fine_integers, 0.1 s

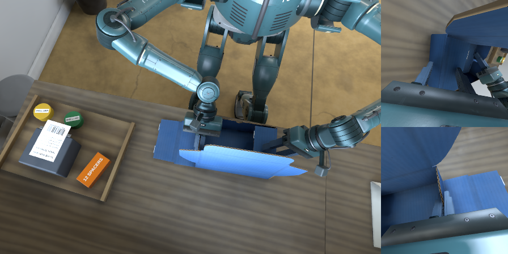R 526 -106 22, 65 1 -76, 2 -100 0, 2. L 495 118 68, 13 -57 -81, -5 -82 56, 55. Base. Camera 758 -103 828, -35 -5 -93, -19 98 2
52582,-10588,2232,-29433,-370,-10792,240,49452,11820,6764,25329,-87,1836,5483,0,0,0

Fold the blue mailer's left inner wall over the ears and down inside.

52475,-10663,1024,-29434,-337,-10991,0,49630,11049,6240,26711,-139,2818,5183,3,6,1
